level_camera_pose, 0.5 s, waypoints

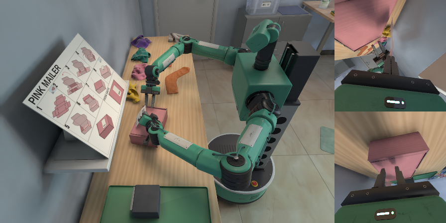R -153 820 904, -14 81 -57, 97 0 -23, 28. L -155 743 753, -35 24 91, -71 -70 -10, 0. Base. Camera 1734, -3 70 72, 100 5 0
R462705476486581443597500477028 L461686438465524591429430490000 B500500500

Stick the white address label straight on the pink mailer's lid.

L463685449497523597431429514000
